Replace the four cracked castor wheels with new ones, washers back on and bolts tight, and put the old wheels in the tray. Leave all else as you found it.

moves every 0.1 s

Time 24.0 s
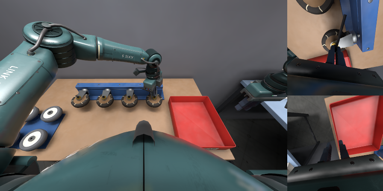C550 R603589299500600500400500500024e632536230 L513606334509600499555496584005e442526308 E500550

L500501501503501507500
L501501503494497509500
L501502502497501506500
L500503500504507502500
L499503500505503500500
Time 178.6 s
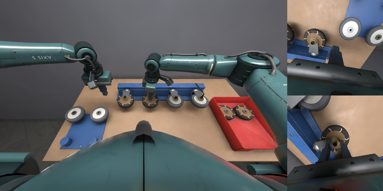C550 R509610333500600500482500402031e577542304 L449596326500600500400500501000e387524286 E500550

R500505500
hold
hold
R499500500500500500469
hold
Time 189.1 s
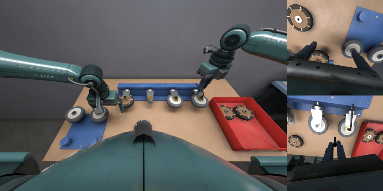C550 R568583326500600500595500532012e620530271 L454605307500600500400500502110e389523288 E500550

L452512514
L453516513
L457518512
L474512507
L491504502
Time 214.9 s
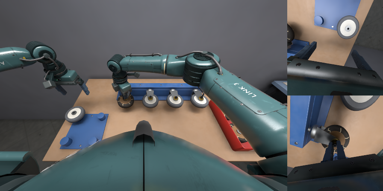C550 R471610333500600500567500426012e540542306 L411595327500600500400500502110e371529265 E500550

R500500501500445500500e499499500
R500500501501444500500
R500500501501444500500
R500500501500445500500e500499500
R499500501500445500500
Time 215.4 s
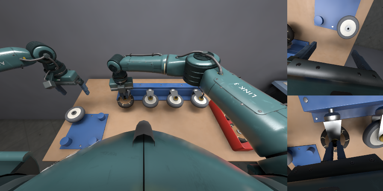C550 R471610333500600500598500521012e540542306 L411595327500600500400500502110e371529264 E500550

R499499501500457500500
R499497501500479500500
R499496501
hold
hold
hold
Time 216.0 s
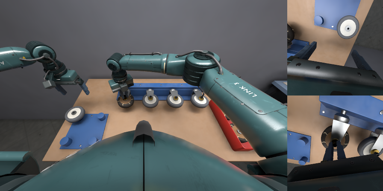C550 R471609333500600500588500548012e540542306 L411595327500600500400500502110e371529264 E500550

R500495500
R500489500
R500483500
R500478500
R500475500e503484501
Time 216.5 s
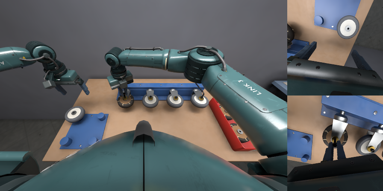C550 R471602333500600500588500548012e541539306 L411595327500600500400500502110e371529264 E500550

R502475500e505484500 L504500500
R514476498e517486502 L523504502
R528478496500499500500e532485503 L544507505
R540485496 L555507506
R546495495 L557508505
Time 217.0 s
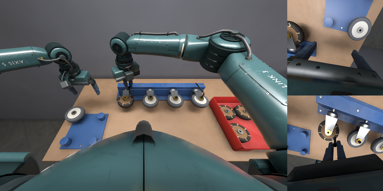C550 R482590332500600500588500548012e553531307 L427597328500600500400500502110e377527274 E500550

R547500495 L555508506500499500500e529496537
R548501495 L555509506e534494537
R549501495 L555508505e537497535
R548500495 L555508505
R548500495 L555508506
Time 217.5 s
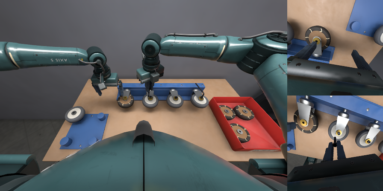C550 R508591329500600500588500548012e579531303 L457602331500600500400500501110e395526294 E500550

R548500494 L551508505
R548500494e541498480 L531504503
R544500495 L510501501
R527500497 L500500500
hold
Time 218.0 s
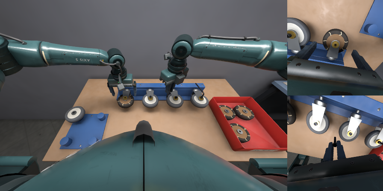C550 R531591326500600500588500548012e599531294 L471604332500600500400500501110e407528301 E500550

L499500500
R499500500
L499502500
L499517500499500500500
L499533500
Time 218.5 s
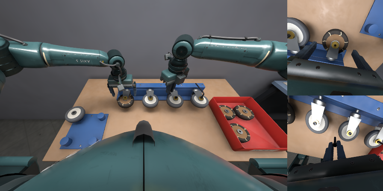C550 R531591326500600500588500548012e599531294 L471607332500600500400500501110e407530301 E500550

L499537500
L500531500
L500519500
L500508500
hold
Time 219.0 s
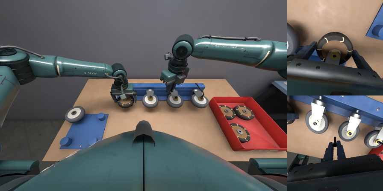C550 R531591326500600500588500548012e599531294 L471621332500600499400500501110e408537302 E500550

hold
L500499500500500500476
hold
hold
hold
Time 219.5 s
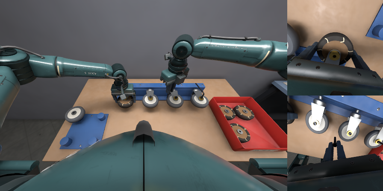C550 R531591326500600500588500548012e599531294 L471621332500600499400500501099e408537302 E500550

hold
hold
L500500494
L500500487e496496498
L500500478e494494497
L500500471
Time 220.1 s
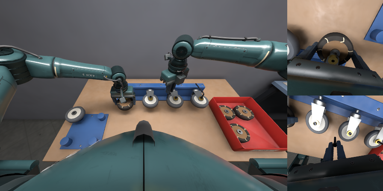C550 R531591326500600500588500548012e599531294 L471621327500600500400500501099e407536301 E500550

L500500468
L501500468
L508503464
L516506461
L528511467
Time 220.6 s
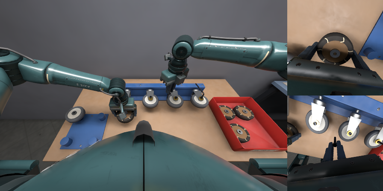C550 R531591326500600500588500548012e599531294 L474622308500600500400500501099e406536301 E500550

L537515475e538511516
L542516479e545513516
L540516481e542518511
L533519483500500500500
L524522488
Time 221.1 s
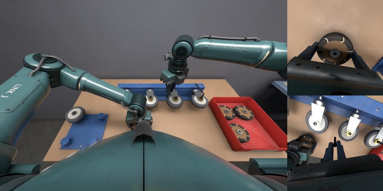C550 R531591326500600500588500548012e599531294 L494632296500600500400500501099e427545307 E500550

L513518494
L504510499500500500511
L500505500
hold
hold
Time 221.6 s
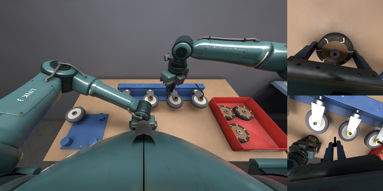C550 R531592326500600500588500548012e599531294 L497637294500600500400500501110e431550307 E500550

hold
hold
L500485500
L498470500
L486465503
L472469505
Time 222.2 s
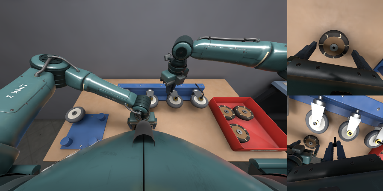C550 R531592326500600500588500548012e599531294 L495627295500600500400500501110e426544307 E500550

Re499500500 L460479507e458478490
L452490509e452484485
L449494509e450488479
L448495510e449490474
L447496510e452491470
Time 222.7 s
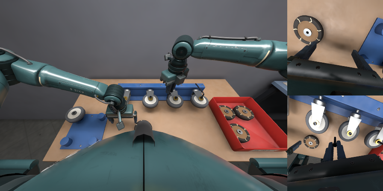C550 R531591326500600500588500548012e599530294 L470620300500600500400500501110e401534298 E500550

L448495509500500500500e454490466
L448494509
L448495510
L448495510
L447494510
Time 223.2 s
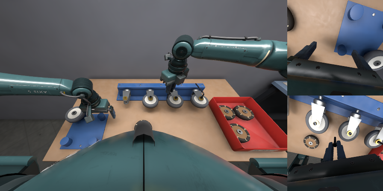C550 R531591326500600500588500548012e599530294 L441617305500600500400500501110e378532277 E500550

L447495509
L448495509
L449495510
L448495510
L448495509
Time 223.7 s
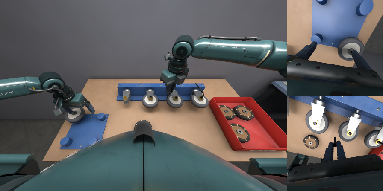C550 R531591326500600500588500548012e599530294 L413614310500600499400500501110e367534257 E500550

L451495509501501500500
L470496506
L489499502
hold
hold
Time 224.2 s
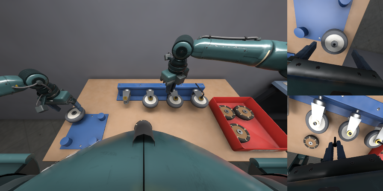C550 R531591326500600500588500548012e599530294 L399613313500600500400500502110e365535250 E500550

L501500500
hold
hold
L501500501
hold
hold
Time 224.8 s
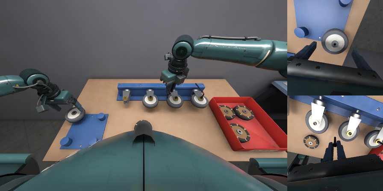C550 R531591326500600500588500548012e599530294 L400613313500600500400500502110e365535250 E500550

hold
L501512499
L501525498
L500530499
L500529500
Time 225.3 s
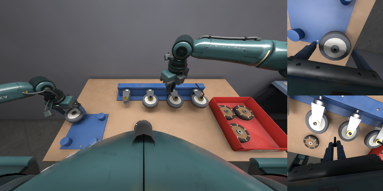C550 R531591326500600500588500548012e599530294 L400623313500600500400500502110e366536253 E500550

L500519500
L500508499
hold
L500500500
L500500500500500500476
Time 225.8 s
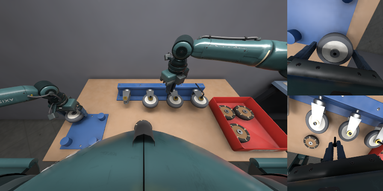C550 R531591326500600500588500548012e599530294 L400627313500600500400500502110e366537255 E500550

hold
hold
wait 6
L499500500
hold
hold
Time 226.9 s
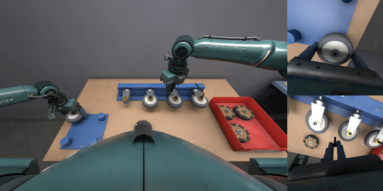C550 R531591326500600500588500548012e599530294 L400627313500600500400500502098e366537255 E500550

hold
L500493499
L500485499
L500478500
L503474500
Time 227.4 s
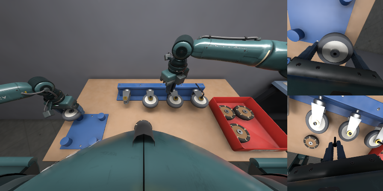C550 R531591326500600500588500548012e599530294 L400620312500600500400500502098e366537252 E500550

L517474498
L532478497
L544490495e508492522
L551501494
L553506493
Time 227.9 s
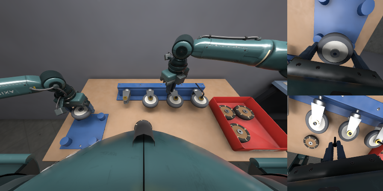C550 R531591326500600500588500548012e599530294 L421613310500600500400500502098e368533259 E500550

L553507493499500500500
L553507493
L554507493
L554507493e531501542
L552507494e536502541
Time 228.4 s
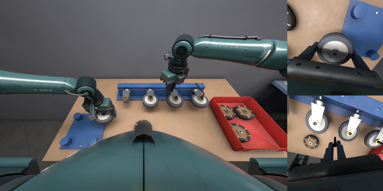C550 R531590326500600500588500548012e599530294 L449617306499600500400499502098e382533282 E500550

L553506495e539503539
L551506499
L539505517
L526503533
L512500536
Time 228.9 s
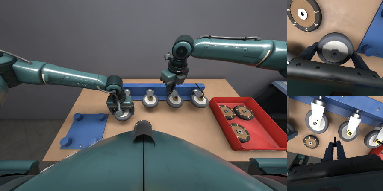C550 R531591326500600500588500548012e599530294 L471621314500600499400500502098e402537298 E500550

L503499528
L500499515
L499499505
L499499501
hold
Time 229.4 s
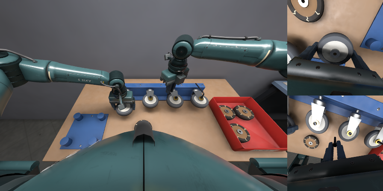C550 R531591326500600500588500548012e599530294 L471621319500600500400500502098e404537300 E500550

L500499502
L500500509
L501500515
L501499512
L500499507
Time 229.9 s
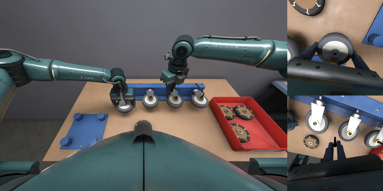C550 R531591326500600500588500548012e599530293 L471621324500600499400500502098e405538300 E500550

L500499504
L500499502
L500499503
L500499505
L500499509
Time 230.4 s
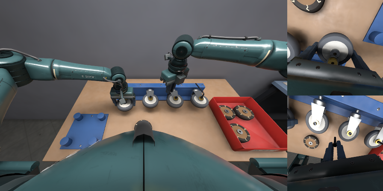C550 R531591326500600500588500548012e599530294 L471620327500600500400500502098e406538301 E500550

L500500512
L500500513
L500499512e504498502
L500499507e502497501
Le500498500
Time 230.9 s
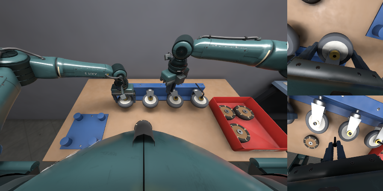C550 R531591326500600500588500548012e599530294 L471621332500600499400500502098e408538302 E500550

hold
hold
L500500500500499500511
hold
hold
hold
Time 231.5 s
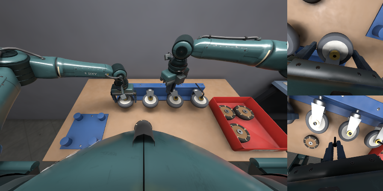C550 R531591326500600500588500548012e599530294 L471620332500600500400500501109e408538302 E500550

L500492500
L500477500
R488500501 L496464499
R466500504 L489458498
R449500506 L475464498
